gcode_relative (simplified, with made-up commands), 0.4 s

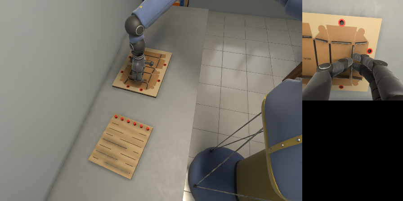R 740 -366 67, 4 0 -100, 9 100 1, 0, tips 0 -11 176, 15 10 178, -15 9 177. Base. Camera 495 258 904, 15 -48 -86, -97 -22 -4

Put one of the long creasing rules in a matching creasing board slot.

G91 G1 X2.5 Y0.6 Z-15.6 A-0.1 B-0.4 C0.5 S0.0
